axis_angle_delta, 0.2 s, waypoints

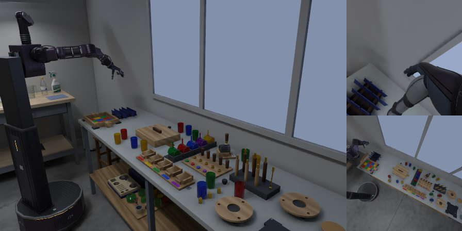R 677 -226 375, 8 -3 -100, 94 -34 8, 81, tips 13 -11 103, 20 89 104, 5 90 105, -9 33 56, -18 33 50. Base. Camera -908 -1891 732, 79 53 -31, 55 -83 -2

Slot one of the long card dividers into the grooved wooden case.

position: 0.0 0.0 -2.9; thumb: 0.0 0.0 0.0; ring: 0.0 0.0 0.0; little: 0.0 0.0 0.0
base: 0.0 0.0 0.0
